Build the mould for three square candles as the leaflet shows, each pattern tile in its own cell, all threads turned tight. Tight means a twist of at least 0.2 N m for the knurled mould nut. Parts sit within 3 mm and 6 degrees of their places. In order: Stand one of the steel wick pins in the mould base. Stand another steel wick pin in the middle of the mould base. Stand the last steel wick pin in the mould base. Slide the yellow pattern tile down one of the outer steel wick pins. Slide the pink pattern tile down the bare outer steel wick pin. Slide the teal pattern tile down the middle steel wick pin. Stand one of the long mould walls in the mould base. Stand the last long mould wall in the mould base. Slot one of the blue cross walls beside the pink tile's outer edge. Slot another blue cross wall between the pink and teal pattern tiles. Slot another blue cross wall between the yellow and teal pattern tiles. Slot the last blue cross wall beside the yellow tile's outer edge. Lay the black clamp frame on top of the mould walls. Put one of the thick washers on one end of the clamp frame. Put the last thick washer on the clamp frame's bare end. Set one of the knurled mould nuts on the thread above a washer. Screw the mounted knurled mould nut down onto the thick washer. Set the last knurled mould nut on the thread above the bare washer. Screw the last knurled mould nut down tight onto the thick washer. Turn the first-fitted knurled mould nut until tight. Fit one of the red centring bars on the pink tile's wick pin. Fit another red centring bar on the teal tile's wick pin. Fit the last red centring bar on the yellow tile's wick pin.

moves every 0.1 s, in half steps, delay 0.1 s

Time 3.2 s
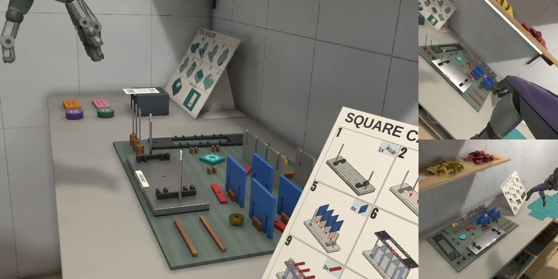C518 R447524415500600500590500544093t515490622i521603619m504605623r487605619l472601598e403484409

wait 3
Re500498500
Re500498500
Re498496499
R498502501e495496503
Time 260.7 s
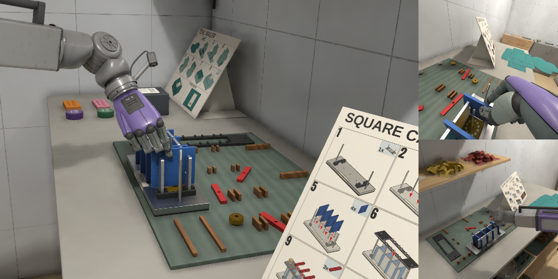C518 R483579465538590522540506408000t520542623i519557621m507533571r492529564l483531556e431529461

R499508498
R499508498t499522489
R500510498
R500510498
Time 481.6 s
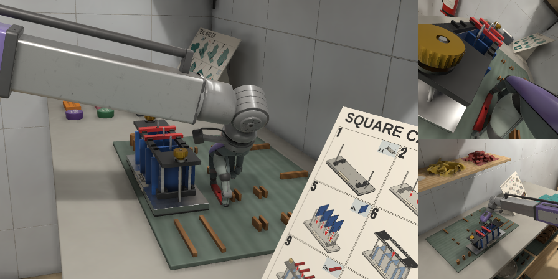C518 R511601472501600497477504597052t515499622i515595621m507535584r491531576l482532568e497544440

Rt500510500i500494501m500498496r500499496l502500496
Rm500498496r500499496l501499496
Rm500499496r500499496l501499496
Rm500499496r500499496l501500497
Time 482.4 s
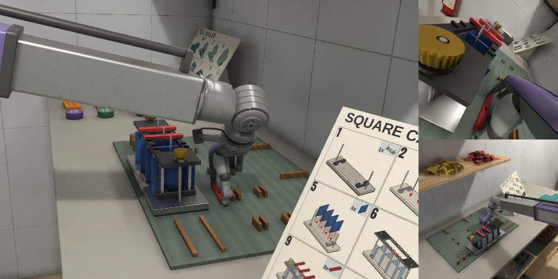C518 R510600472500600497477503597048t515501622i515596621m507532575r492529569l484531560e497544440

R496450499500504500500
R490428498500514500500
R484412498500522500500
R480406497500530500500
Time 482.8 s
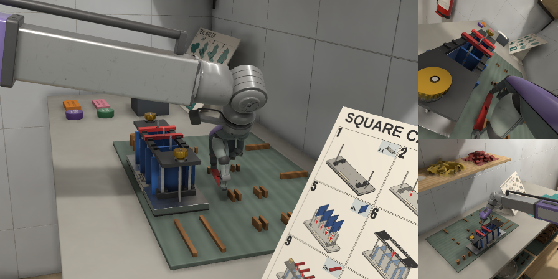C518 R509588472500600497485503599048t515501622i515596621m507532573r492529567l483531559e493532439

R476406496500536500500
R474420495500538498500
R474434495502540499500
R474454495502540500500
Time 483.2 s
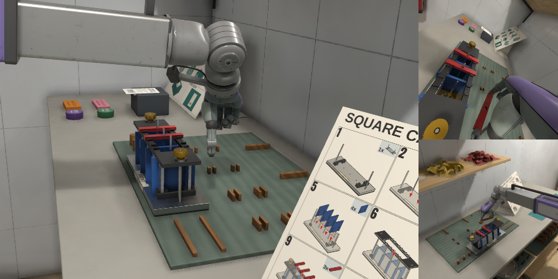C518 R504571471500600497512503599048t515501622i515596621m507532573r492529567l483531559e481518437

R474466495500540500500
R474476495500538500500
R474482495500538500500
R474486495500538500500
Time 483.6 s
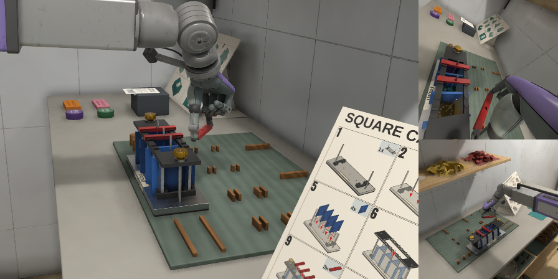C518 R499566470498600497542503591048t515501622i515596621m507532573r492529567l483531559e469514437

R474490495500540500500
R474492495500540500500
R474494495500538500500
R474494495500538498500
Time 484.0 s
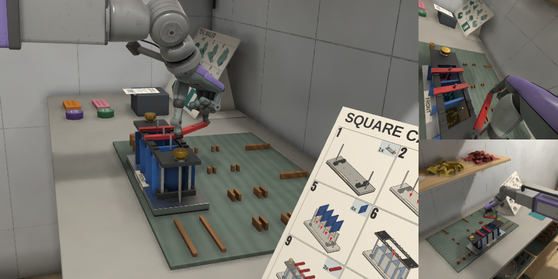C518 R494564470498600498565503576048t515501622i515596621m507532573r492529567l483531559e458513438

R474494495499538498500
R474494495498540500500
R476494496500540500500
R474496495500540500500
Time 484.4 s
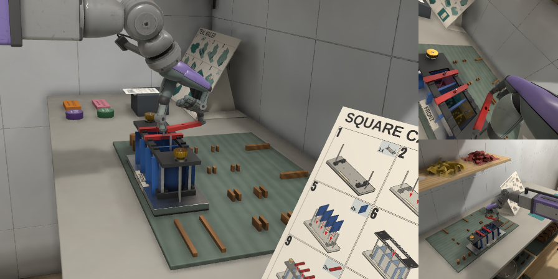C518 R489564469498600499584503554048t515501622i515596621m507532573r492529567l483531559e447512441

R476498496500538500500
R478502496500532500500
R483506496500526500500
R488508497500518500500
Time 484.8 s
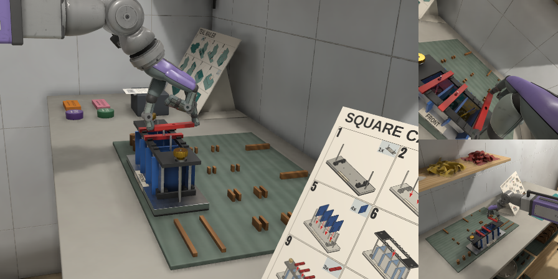C518 R485564469497600499593503537048t515501622i515596621m507532573r492529567l483531559e440512444

R494508499
R499506498
R499502498498500500500
hold
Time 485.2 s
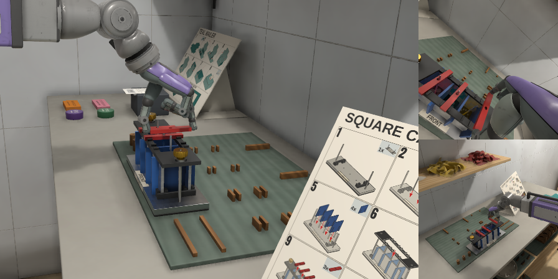C518 R485566469497600499594503533048t515501622i515596621m507532573r492529567l483531559e439514445

hold
hold
R501502504
R499504512502500499500
R500508515
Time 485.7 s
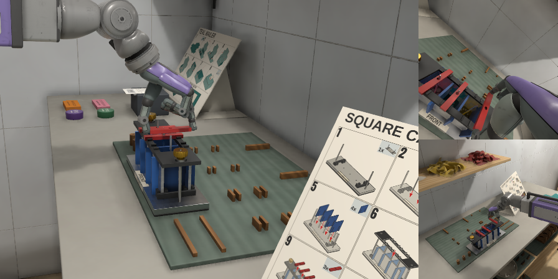C518 R485566470498600499594503533048t515501622i515596621m507532573r492529567l483531559e439514446

R499512512
R500514508
R500512502
R500508498
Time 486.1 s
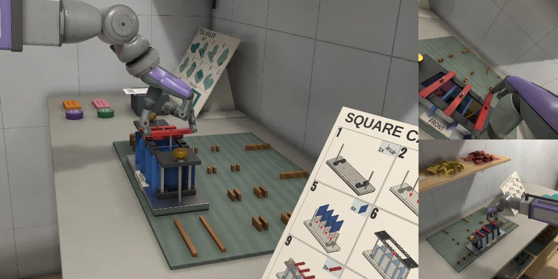C518 R485569472498600499594502533048t515501622i515596621m507532573r492529567l483531559e439516447

R499504498
hold
hold
hold
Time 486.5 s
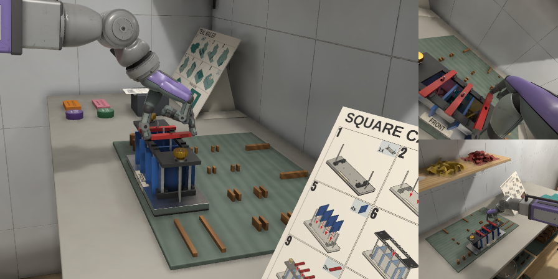C518 R485570472498600499594502533048t515501622i515596621m507532573r492529567l483531559e439517447

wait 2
R500504498
R500508500
R498514500500500498500
R498516500
R498516500
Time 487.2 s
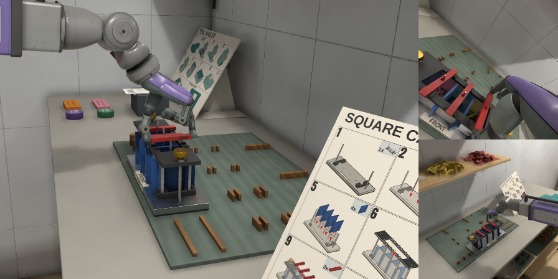C518 R484572472499600500594502533048t515501622i515596621m507532573r492529567l483531559e438519447

R498512500
R498508500
hold
R500500498
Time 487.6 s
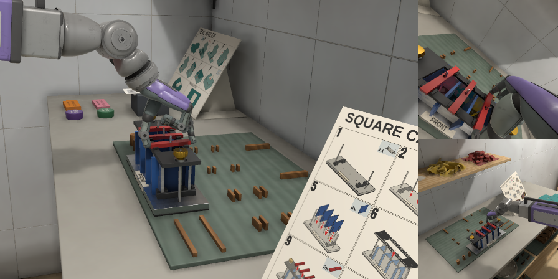C518 R484575472499600500594501533048t515501622i515596621m507532573r492529567l483531559e438521448

hold
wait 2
Rt500504500i501496501
Rt499500500i500501500r500500501
Rt500499500r500500501
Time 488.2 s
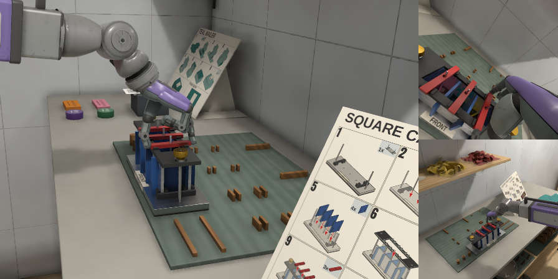C518 R484575472499600500594501533049t515501622i516596621m507532573r492529567l483531559e438521448

Rr500500499
Rt500498500i500499500r500500499
Ri500501500
Rt500495500i500503499
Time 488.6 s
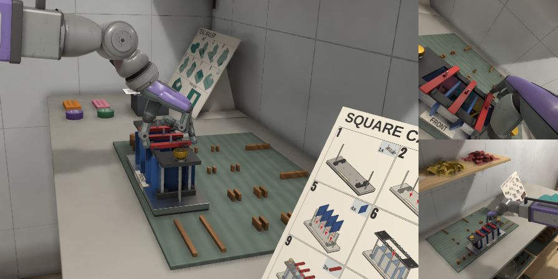C518 R484575472499600500594501533051t515499622i515598620m507532573r492529568l483531559e438521448

Rm500500502r500500501l500500502
Rt500495500i500503499m500502507r500500503l500499504
Rm500503509l499501508
Ri501500500m500503509r500501503
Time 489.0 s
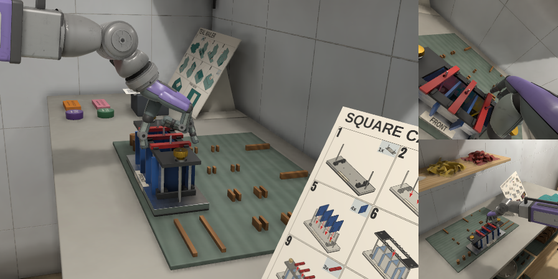C518 R484575472499600500594501533059t515493622i515601619m507534579r492529571l483530563e438521448

Rm500502507r499501503
R499496498r499501503l500501504
R499490498r499501503
R499480498i499501500r500501503
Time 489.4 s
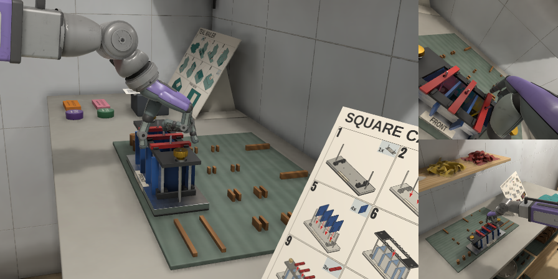C518 R484574472499600500594501533060t515493622i516601619m507536586r491530575l482531568e438521448

R500468498l501501502
R500462498
R500464500r500500501
R498474500
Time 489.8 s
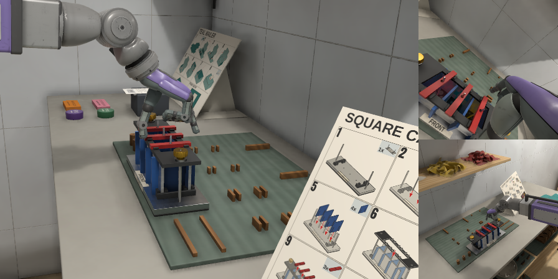C518 R484567472499600500594501533061t515493622i515602619m507536586r492531578l482532570e438515448

R499488498
Rl500500501
R500498498
hold
hold
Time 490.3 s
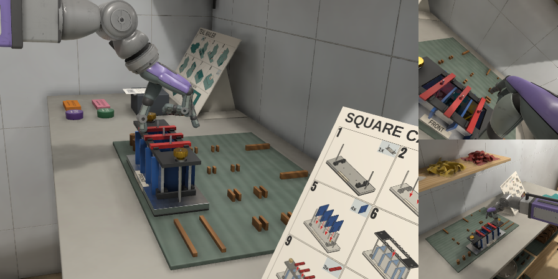C518 R484566472499600500594501533061t515493622i515602619m507536586r492531578l482532570e438514448

hold
R499484498499500504500
R497468497496500509500
R488446491492500516500
R473430483488500522500
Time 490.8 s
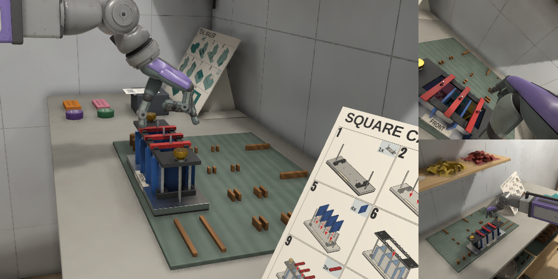C518 R484562472495600498594506533061t515493622i515602619m507536586r492531578l482532570e440508448

R455420474488500522500
R446424470489500520500
R453442473492500516500
R468460479495500511500
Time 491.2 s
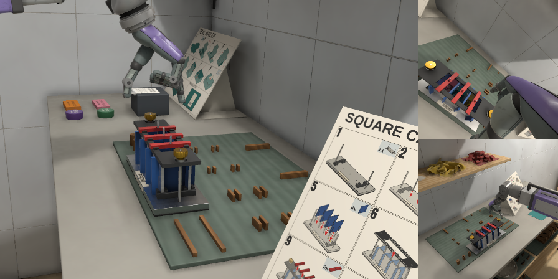C518 R475547467481598490592521532061t515493622i515602619m507536586r492531578l482532570e438494447

R483480487
R493492494
hold
hold
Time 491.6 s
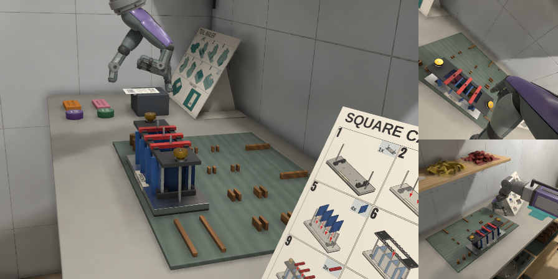C518 R471543465478597489592525531061t515493622i515602619m507536586r492531578l482532570e437492446

R500500498500500502500
hold
R499498498
hold
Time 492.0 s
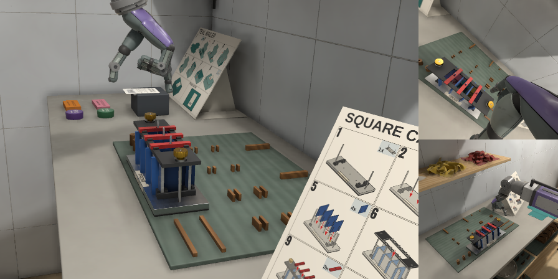C518 R471544465477597488591526531061t515493622i515602619m507536586r492531578l482532570e437492447

hold
hold
hold
hold
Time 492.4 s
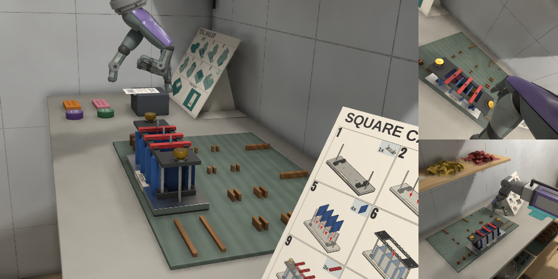C518 R471543465477597488591526531061t515493622i515602619m507536586r492531578l482532570e437492447

hold
hold
hold
hold
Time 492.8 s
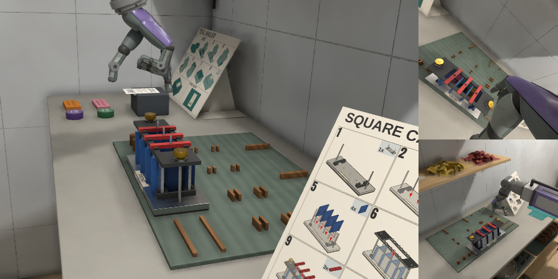C518 R471543465477597488591526531061t515493622i515602619m507536586r492531578l482532570e437492447

done
